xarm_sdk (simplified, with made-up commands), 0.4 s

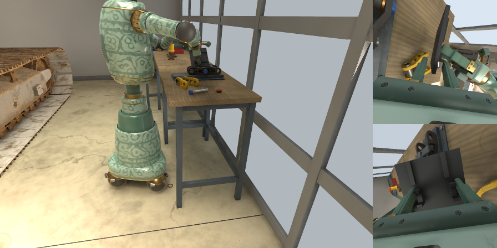R 428 -149 1038, 46 60 -65, -12 -69 -72, 87. L 403 -80 1074, 25 -71 -66, -13 -70 70, 34. Base. Camera -217 -1544 1281, 34 83 -44, 93 -37 2
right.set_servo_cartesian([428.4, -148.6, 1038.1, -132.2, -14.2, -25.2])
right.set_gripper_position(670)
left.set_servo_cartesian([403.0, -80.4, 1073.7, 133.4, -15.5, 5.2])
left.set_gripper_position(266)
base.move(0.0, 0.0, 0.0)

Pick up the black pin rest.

right.set_servo_cartesian([428.1, -148.5, 1038.8, -132.1, -14.3, -25.2])
right.set_gripper_position(590)
left.set_servo_cartesian([403.4, -80.7, 1072.7, 133.4, -15.7, 5.2])
base.move(0.1, 0.1, 0.0)
